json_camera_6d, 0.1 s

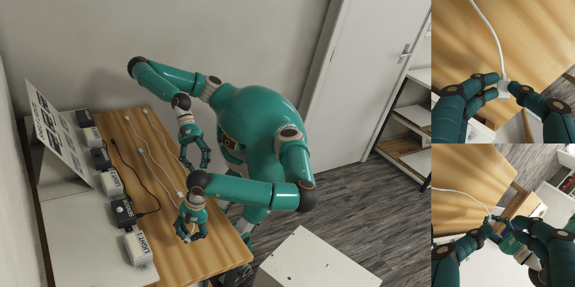R -62 77 1227, 26 94 -21, 85 -32 -42, 29, tips 0 -24 145, 12 22 147, -12 22 147. L -84 292 1140, -16 78 60, 89 38 -25, 10, tips 0 15 144, 12 -13 146, -12 -13 146. Base. Camera 985, 13 -81 -57
{"right": {"position": [-0.062, 0.077, 1.227], "rotation": [0.467, 0.066, 0.882, 0.846, -0.322, -0.424], "gripper": 0.029, "thumb": [0.000, -0.024, 0.145], "index": [0.012, 0.022, 0.147], "middle": [-0.012, 0.022, 0.147]}, "left": {"position": [-0.084, 0.292, 1.140], "rotation": [0.424, -0.495, 0.758, 0.891, 0.376, -0.253], "gripper": 0.010, "thumb": [0.000, 0.015, 0.144], "index": [0.012, -0.013, 0.146], "middle": [-0.012, -0.013, 0.146]}, "base": [0.000, 0.000, 0.000]}

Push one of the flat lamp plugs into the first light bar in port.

{"right": {"position": [-0.062, 0.077, 1.227], "rotation": [0.467, 0.067, 0.882, 0.846, -0.323, -0.424], "gripper": 0.029, "thumb": [0.000, -0.024, 0.145], "index": [0.012, 0.023, 0.147], "middle": [-0.012, 0.023, 0.147]}, "left": {"position": [-0.103, 0.295, 1.130], "rotation": [0.737, -0.307, 0.603, 0.655, 0.548, -0.521], "gripper": 0.000, "thumb": [0.000, -0.025, 0.115], "index": [0.012, 0.023, 0.124], "middle": [-0.012, 0.022, 0.124]}, "base": [0.000, 0.000, 0.000]}
